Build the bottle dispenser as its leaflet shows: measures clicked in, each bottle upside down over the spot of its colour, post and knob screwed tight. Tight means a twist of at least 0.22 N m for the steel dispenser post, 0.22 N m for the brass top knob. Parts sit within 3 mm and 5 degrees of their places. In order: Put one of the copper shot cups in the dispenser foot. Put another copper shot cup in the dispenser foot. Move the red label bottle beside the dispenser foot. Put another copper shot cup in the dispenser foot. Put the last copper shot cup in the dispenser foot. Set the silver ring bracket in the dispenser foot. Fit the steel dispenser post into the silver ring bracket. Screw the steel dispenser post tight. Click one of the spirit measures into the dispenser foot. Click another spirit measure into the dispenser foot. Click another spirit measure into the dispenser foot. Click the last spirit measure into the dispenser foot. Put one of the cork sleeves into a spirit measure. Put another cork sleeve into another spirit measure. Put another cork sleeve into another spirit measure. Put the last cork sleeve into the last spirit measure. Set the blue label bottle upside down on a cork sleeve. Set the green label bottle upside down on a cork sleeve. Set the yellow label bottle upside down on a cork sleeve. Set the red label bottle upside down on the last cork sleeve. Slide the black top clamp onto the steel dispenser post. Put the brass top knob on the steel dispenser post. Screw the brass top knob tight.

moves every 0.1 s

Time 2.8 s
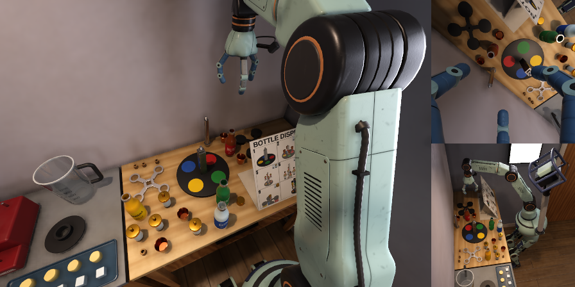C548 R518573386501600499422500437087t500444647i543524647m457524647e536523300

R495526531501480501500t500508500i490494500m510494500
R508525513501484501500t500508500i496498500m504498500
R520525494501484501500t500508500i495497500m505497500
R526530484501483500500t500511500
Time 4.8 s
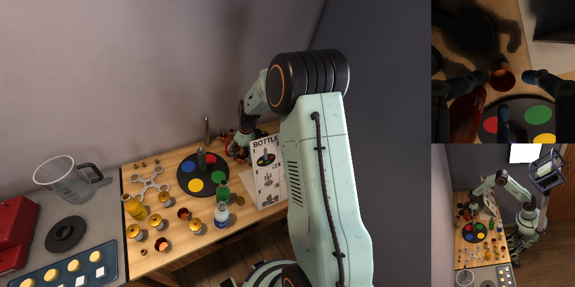C548 R532661382500600500456500410059t500462647i532519647m468519646e537539319

R500509500
R500518500500500499500
R500519501
R500513501
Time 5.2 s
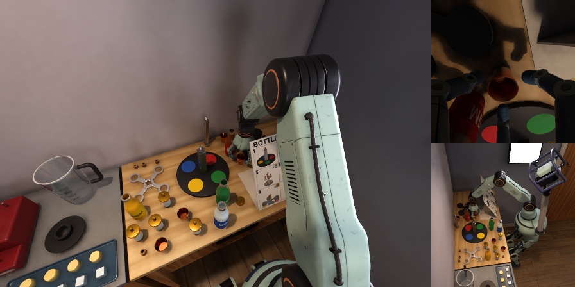C548 R532667383501600500456500410059t500462647i532519647m468519646e536542322

R500507500
R500502499
hold
R500500500
Rt500505500i495497500m504498500
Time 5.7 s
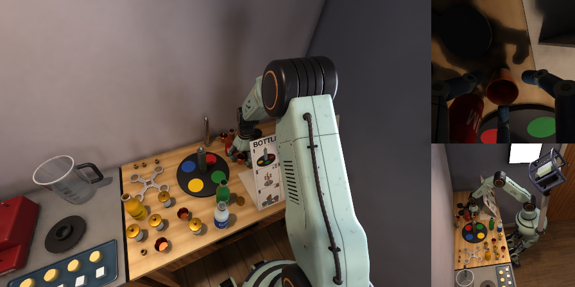C548 R532668383501600500456500410059t500462647i532519647m468519646e536543323

hold
Rt500505500i495497500m504498500
Rt500505500i495497500m504498500
Rt500505500i495497500m504498500
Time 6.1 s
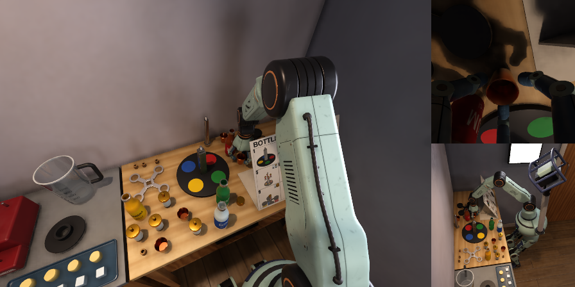C548 R532668383501600500456500410047t500469647i527515647m472516646e536543323

Rt500505500i495497500m503498500
Rt500505500i495497500m503498500
Rt500505500i495497500m503498500
Rt500500499i499500500m501499501
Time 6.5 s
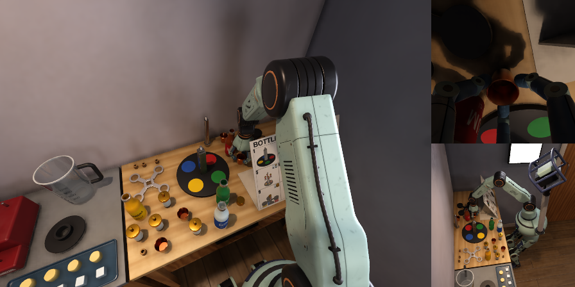C548 R532668383501600500456500410038t500473647i522513648m475515647e536543323

Rt500505498i493496497m506496498
Rt500510496i487492494m512493495
Rt500514495i482489491m517490492
R500498500t500512496i486491493m514492494
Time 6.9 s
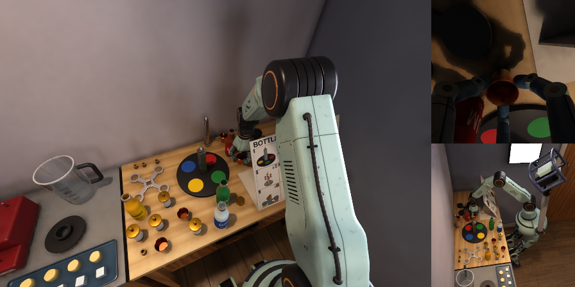C548 R532668382501600500456500410036t500474646i521512647m476514646e536543323

R500487500t500509497i489493495m511494496
R498474500
R495456500
R491442500
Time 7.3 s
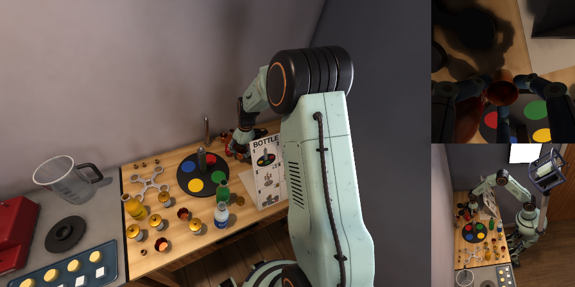C548 R530654382501600500456501410036t500474647i521512647m476514646e536537317

R487436499t500510496m512493495
R482440499t500511496i487491494m513492494
R475448501499507500500t500513495i485490493m515492493
R468462501499517500500i485490492m516491493
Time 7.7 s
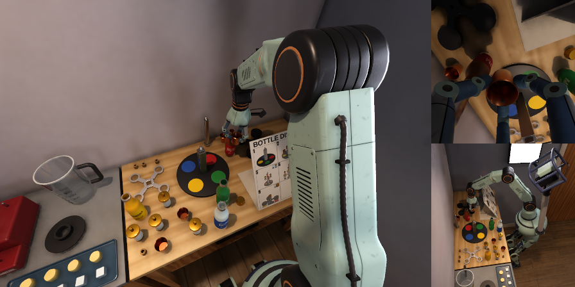C547 R521630382501600500449501414036t500474646i521512647m476514646e535528307

R461481500500527500500
R460500497500534500500
R466517489500539501500
R474529480500541501500
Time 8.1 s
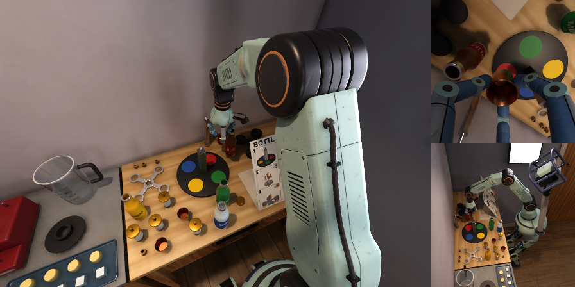C548 R506632379501600500413501451035t500474646i521512646m476514646e529529306

R485538470500541500500
R495544464500538500500
R501549462500524500500
R502549463
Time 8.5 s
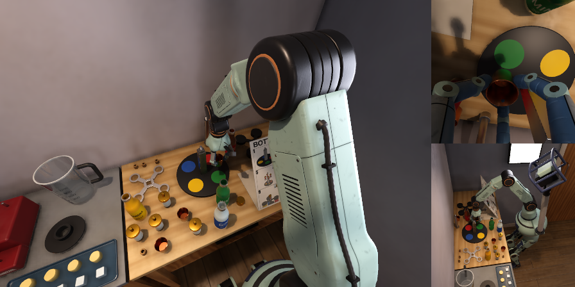C548 R503652364501600500400501494035t500474646i521512646m476514646e526529305

R502537476
R501523488
R501510495
hold
